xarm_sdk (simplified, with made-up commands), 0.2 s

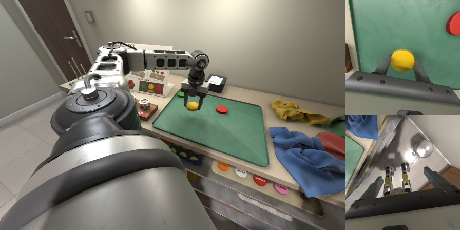R 372 -156 316, 0 0 -100, 0 -100 0, 110. L 382 446 80, 0 0 -100, 60 -80 0, 58. Base. Head 63 42. Camera 79 74 436, 34 66 -67, 89 -46 0
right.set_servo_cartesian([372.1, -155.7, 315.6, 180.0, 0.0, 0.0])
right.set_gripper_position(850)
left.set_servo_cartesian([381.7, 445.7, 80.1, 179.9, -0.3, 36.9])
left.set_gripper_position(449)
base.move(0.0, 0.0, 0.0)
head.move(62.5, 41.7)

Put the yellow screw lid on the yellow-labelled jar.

right.set_servo_cartesian([372.1, -155.8, 315.5, 180.0, 0.0, 0.0])
left.set_servo_cartesian([335.0, 487.9, 91.1, 180.3, -0.1, 44.3])
left.set_gripper_position(360)
base.move(-0.2, 0.0, 0.0)
head.move(62.4, 41.7)
